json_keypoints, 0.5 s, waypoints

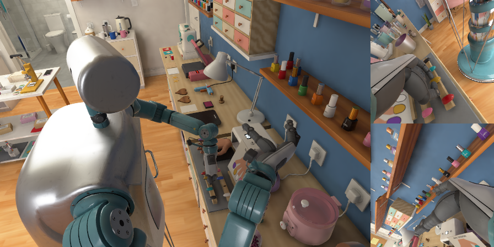R 471 -46 482, 11 98 14, 99 -9 -9, 96, tips 15 -12 123, 21 106 124, 4 106 125. L 357 185 43, -7 14 -99, -1 99 14, 3, tips 17 -33 107, 19 -58 108, 7 -44 65. Base. Camera 203 -489 863, 9 80 -59, 98 -18 -9
{"right": {"points": [458.3, -164.2, 465.2, 413.4, -40.7, 487.7, 528.4, -51.4, 477.0], "thumb": [15.0, -12.0, 123.1], "index": [21.2, 105.6, 124.3], "middle": [4.0, 106.3, 125.3]}, "left": {"points": [365.4, 167.5, 161.9, 357.1, 196.0, 45.1, 357.3, 173.3, 41.8], "thumb": [16.9, -33.0, 107.0], "index": [18.7, -57.7, 107.7], "middle": [6.7, -44.2, 64.6]}, "base": [0.0, 0.0, 0.000]}

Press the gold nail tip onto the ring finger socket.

{"right": {"points": [458.4, -164.2, 465.2, 413.5, -40.8, 487.7, 528.5, -51.5, 477.0]}, "left": {"points": [366.8, 168.5, 152.2, 356.1, 195.0, 35.2, 356.1, 175.2, 32.4], "thumb": [16.6, -36.2, 105.6], "index": [18.8, -54.6, 106.2], "middle": [6.7, -44.3, 64.6]}, "base": [-0.2, -0.2, 0.000]}
